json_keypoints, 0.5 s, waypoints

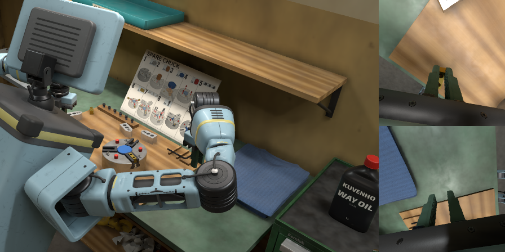R 480 -301 161, 0 -1 -100, -100 3 0, 22. L 376 292 74, -1 0 -100, 53 -85 0, 11. Base. Camera -377 -901 893, 69 52 -50, 65 -75 11
{"right": {"points": [480.0, -300.1, 281.3, 500.6, -301.8, 161.3, 459.1, -300.4, 161.3]}, "left": {"points": [376.9, 292.3, 194.2, 384.1, 278.7, 74.2, 367.5, 305.3, 74.3]}, "base": [0.0, 0.0, 0.000]}

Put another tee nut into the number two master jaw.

{"right": {"points": [479.8, -300.3, 281.6, 500.5, -301.9, 161.6, 459.0, -300.6, 161.6]}, "left": {"points": [487.6, 123.1, 219.8, 491.2, 113.4, 99.9, 483.4, 131.8, 99.8]}, "base": [-0.1, 0.1, 0.000]}
